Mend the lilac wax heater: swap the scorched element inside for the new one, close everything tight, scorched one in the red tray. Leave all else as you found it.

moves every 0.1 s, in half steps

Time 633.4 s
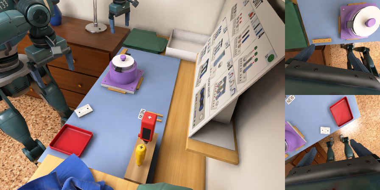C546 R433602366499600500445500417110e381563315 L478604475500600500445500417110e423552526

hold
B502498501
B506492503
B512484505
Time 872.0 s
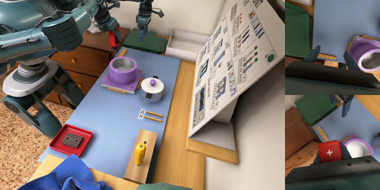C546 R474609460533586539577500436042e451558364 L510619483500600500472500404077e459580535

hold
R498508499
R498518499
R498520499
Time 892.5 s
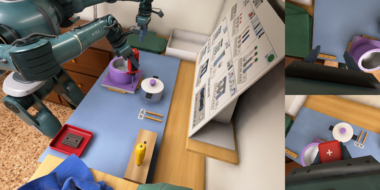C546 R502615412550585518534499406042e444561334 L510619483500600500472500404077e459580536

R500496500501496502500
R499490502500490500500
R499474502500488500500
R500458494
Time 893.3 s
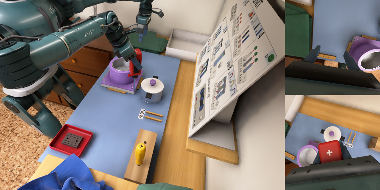C546 R505606395551585515527501404042e438558325 L510619483500600500472500404077e459580535

R519480399500524500500e465496456
R519480399500524500500e466496460
R518480397500524500500e467498464
R518480397500524500500e468498468
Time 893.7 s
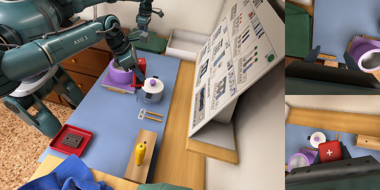C546 R509602373552585506510501400042e430558316 L510619483500600500472500404077e459580536

R518480397498526501500
R517478399498526501500
R517480399500524500500
R517480399499524498500
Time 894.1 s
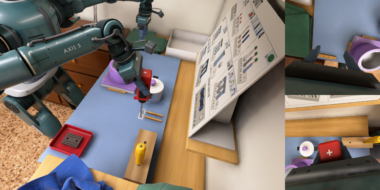C546 R512598353552585497493500400042e424558310 L510619483500600500472500404077e459580536

R516482398499524498500e479498483
R518482401500524500500e485496490
R515492413500522500500e491504492
R511506430500518500500e494506493
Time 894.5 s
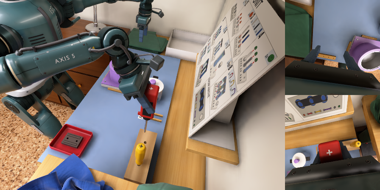C546 R516596332551585488476500403042e421558307 L510619483500600500472500404077e459580536

R505508461
R501500487
hold
hold
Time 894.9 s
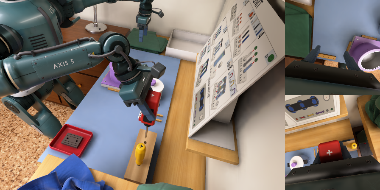C546 R517597327550585486472500404042e420559307 L510619483500600500472500404077e459580536

hold
hold
R501518502
R503536503
R502544501
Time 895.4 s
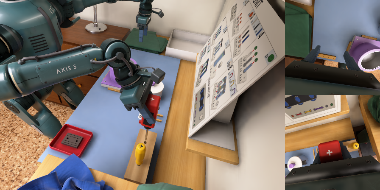C546 R517602327550585486472500404042e420561306 L510619483500600500472500404077e459580536

R500542500
R498550501
R498558501
R500562500e503520497
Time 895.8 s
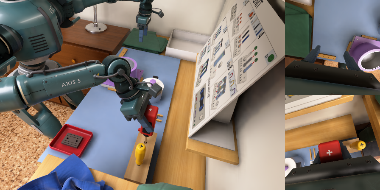C546 R517612327550585485472500404042e421566305 L510619483500600500472500404077e459580535

R501560502e501516498
R499536502
hold
hold
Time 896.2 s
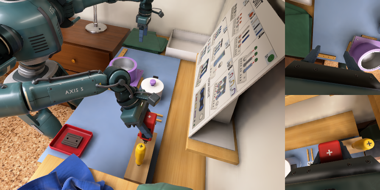C546 R517620327550585485472500404042e421568305 L510619483500600500472500404077e459580535

R500500500500500500528
hold
hold
hold
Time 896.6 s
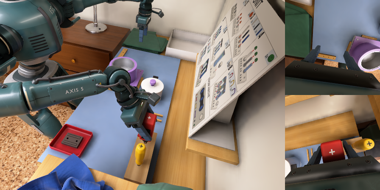C546 R517620327550585485472500404069e421568305 L510619483500600500472500404077e459580536

hold
hold
R496494501 L501500498500502500476
R479462506 L507506479500516500500
R458428512 L511512459500530500500
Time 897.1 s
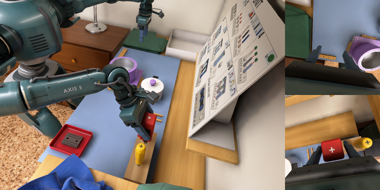C546 R515617328550585485472500404070e420567304 L511620481500600500467500405066e460580534

R446412515 L515514450500536500500
R448410515 L515512450500538500500
R462404513e475458499 L515512450500538500500
R477408513501498502482e488456508 L515514450498538501500
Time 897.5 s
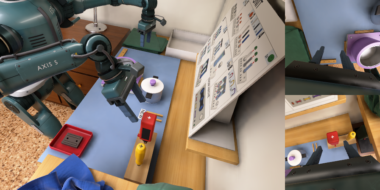C546 R505597331551585485472500404070e413559302 L514622470500600500442500418053e467581527

R493442521497488505500 L517514449498538501500
R507486531494476508500 L517514449500536500500
R513518538493470510500 L515514450499536498500
R513534544493466512500 L515514450499538498500
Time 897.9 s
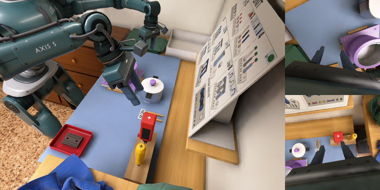C546 R505590336549587489484497401052e415556305 L517625461499600500424500435053e474582519

R511538547493466512500 L515512450500538500500
R513540544493466512500 L515512450500536500500
R513540544493466512500 L515514450500536500500
R511538545495466512500 L515514450500538500500
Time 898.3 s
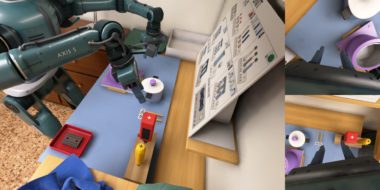C546 R507599346542591496510491401052e422558309 L520628450500600500409500459053e479584509

R511538545495466512500 L515514450500538500500e518500455
R512538542493466512500 L515512450498538501500e516500456
R511538545493466510500 L515512450498536499500e515502456
R511540545493466510500 L515514450499536498500e513504452
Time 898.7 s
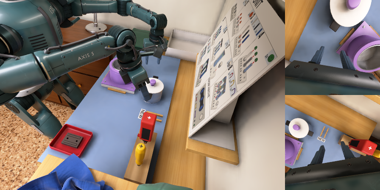C546 R510607355534594502536489408052e430561314 L524630439499600500401499486053e482584499

R510540543493466512500 L515514450500536500500e513500451
R510540543493466512500e533516536 L517512449500538500500
R510538543493466512500 L517512449500538500500
R510534543493468510500 L514510454499534498500
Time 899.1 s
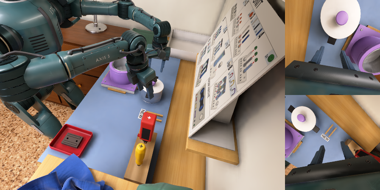C546 R513616366523597505563489423052e437564322 L528633427500600500402500518053e485584488

R510540543493468512500 L507510473500522500500
R512538542493466512500 L504502491
R510538543495466510500
R510538541495466510500
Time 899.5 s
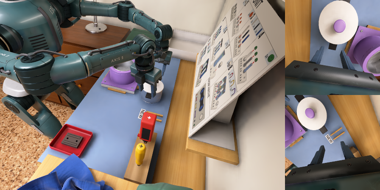C546 R515625375513599505581492442052e445569332 L529635423499600500404499528053e485584484

R510538541493466512500
R510538541493466512500
R510538541493466510500
R510534537493468510500
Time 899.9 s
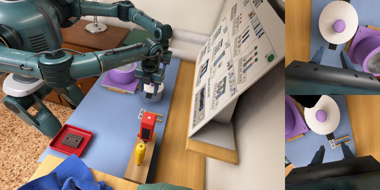C546 R517632383504600503592497462052e451575345 L529635423500600500404500527053e485584484

R507522523496480507500
R503508510
R500500500
hold
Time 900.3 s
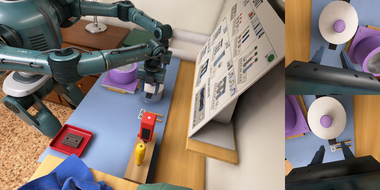C546 R518636387499600500596501473052e452577351 L529635423500600500404500527053e485584484

R500502500 L500504500
R501520502499504498500 L499522496500502500500
R501540502500506500500e501514504 L496540495500504500500
R500546500 L497546497500504500500
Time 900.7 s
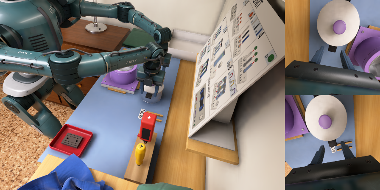C546 R518640387500600500596500471052e453578351 L528639422500600500404499529053e485587483

R500538500 L500538500
R500520500 L500520500
R500506500 L500506500
hold
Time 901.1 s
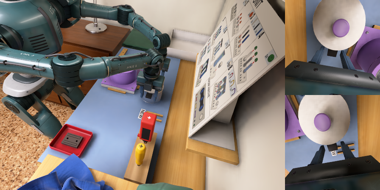C546 R518645387500600500596500471052e453581352 L528644422500600500404500530053e485589483

R500500500499500498460 L500500500500500500460
R500500500500500500460 L500500500500500500460
R499500498500500500460 L500500500500500500460
R500500500500500500460 L500500500500500500462
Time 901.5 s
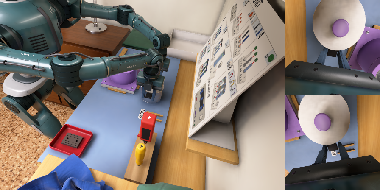C546 R518645387500600500596500471031e453581351 L528644422500600500404500530030e485589483

hold
hold
R500492500 L498492501
R498454501 L496454501
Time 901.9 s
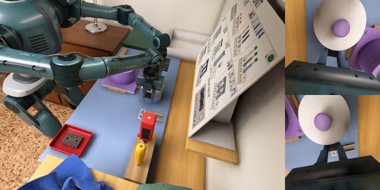C546 R518645388500600500596500471028e453581351 L528644422500600500404500529028e485589483

R495412504 L493412504
R481394514e493442490 L481394514
R468398526e491438490 L468400526
R456408535e488442489 L456408535
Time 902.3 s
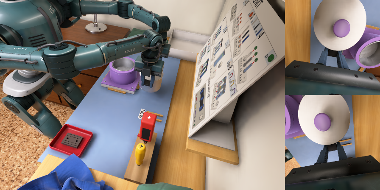C546 R514625390500600500596500471028e451570349 L524624425500600500404500529028e485580488

R444422543e488450489 L444422543
R432450553500500500500 L429448551498500501500
R422476562500498500500 L420474560
R417494565 L416492563499500502500
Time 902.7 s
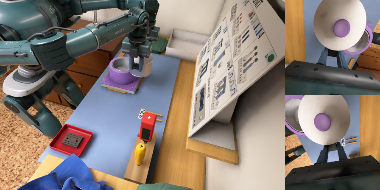C546 R500614401501600500596499471028e449562346 L510613437501600500404501528028e481577503

R415502566501498502500e497486503 L414500564499500502500e463502583
R413506568e499486511 L413504567499498502500e455502582
R420506562500498500500e501488516 L418504563e456504573
R449506540e501494512 L448502538
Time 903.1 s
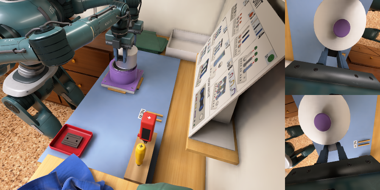C546 R482615415500600500596500473028e449559348 L491614451501600500404501527028e472578521

L482500511
hold
hold
R499510496 L502508501
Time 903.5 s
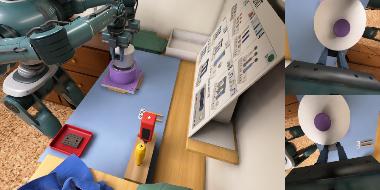C546 R480615417500600500596500473028e449559349 L489614452500600500404500527028e471578522

R498520494 L505518503
R500526492500498500500 L505522505
R500528494 L504526505
R498550494 L504548505
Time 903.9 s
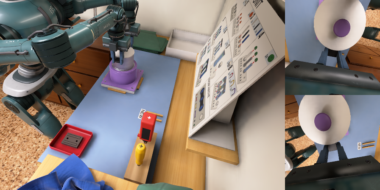C546 R480619417500600501596500473028e449562348 L490618452500600500404500527028e471580523

R498568494 L502568506
R498560494 L504558505
R498536494e501510498 L502534506
R496516495 L502514506
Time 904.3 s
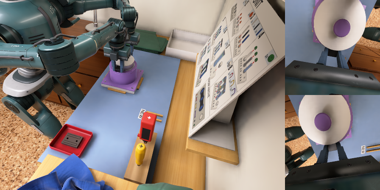C546 R480631417500600501596500473028e451567348 L490630452500600500404500527028e470585524

hold
R498502494
hold
R498500494498500501520 L502500506502500499520
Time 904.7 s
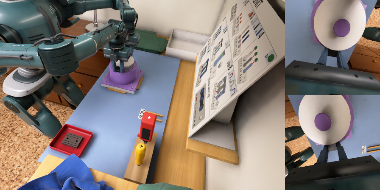C546 R480632417500600501596500473028e451567348 L490631452500600499404500527028e470585524

hold
hold
R498500501500498500500
hold
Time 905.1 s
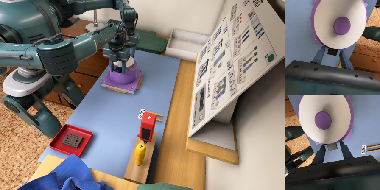C546 R480632416500600500596500473048e450567348 L490631453500600500404500527048e470585524

R500500500
R499494496500502500532 L502494501500500500532
R496466478500504500500 L504466507500496500500
R490440457500508500500 L506438515500490500500
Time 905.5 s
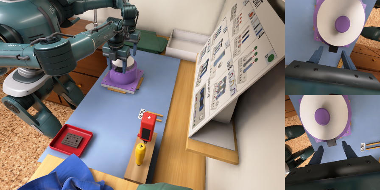C546 R479627413500600500596500471066e450566346 L491626454500600500403500525064e470584524

R485444432500516500500 L509438518500480500500
R482460414500522500500e461476422 L514452519500472500500
R481470404500524500500e454480420 L516460518500468500500
R478472402500524500500e448484419 L516460518500466500500
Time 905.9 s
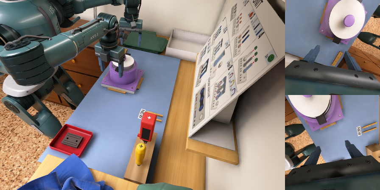C546 R476619397501600500591500458080e441560330 L493616457500600500400500507080e468580526

R478472402501524502500e443486425 L516460518500466500500
R479472404498524501500 L516460518500466500500e495478504
R479472404498524501500 L514460519500466500500
R479470404498524501500 L514460519500466500500
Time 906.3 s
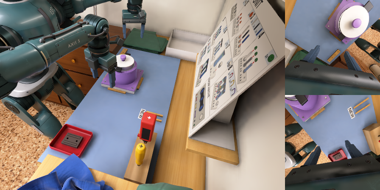C546 R471613376501600500582500442080e428558314 L496608462500600500402500481080e467576527

R480470402501524502500 L516460518500468500500e496476501
R478472402501524502500 L513464517502470499500e496474501
R479472404498524501500 L507478510502482499500e496480501
R479472404498524501500 L503494503
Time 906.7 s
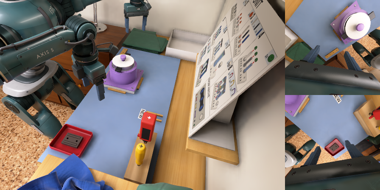C546 R465606352500600500568500427080e413559302 L499600465500600500408500462080e466571527

R479472404500524500500
R480472410500524500500 L500500500500500500500
R488482443498516501500
hold
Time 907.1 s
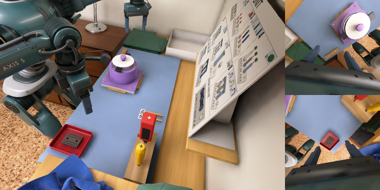C546 R462601337500600501558500418080e401561296 L499600465500600500408500461080e466571527

hold
hold
hold
hold
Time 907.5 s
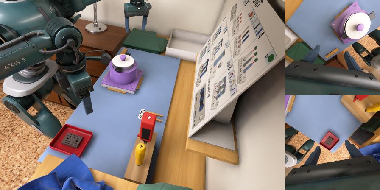C546 R462601337500600500558500418080e401561296 L499600465500600500408500462080e466571527

R500500500
hold
hold
hold
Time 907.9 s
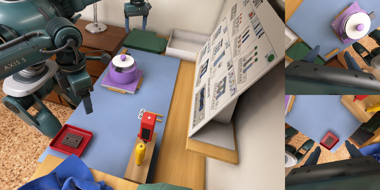C546 R462601337500600500558500418080e401561296 L499600465500600500408500462080e466571527

hold
hold
hold
hold
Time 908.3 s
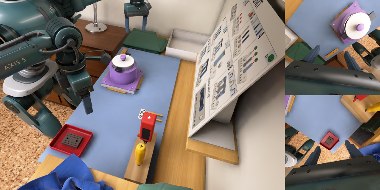C546 R462601337500600500558500418080e401561296 L499600465500600500408500462080e466571527

done
